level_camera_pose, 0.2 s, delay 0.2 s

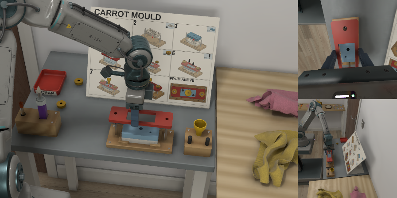R -9 874 896, 0 100 0, 11 0 99, 57. Base. Camera 982, 2 67 74, 100 -3 0
R498718474500600500511500599057 B500500500

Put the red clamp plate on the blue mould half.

R498721474501600499511501599047
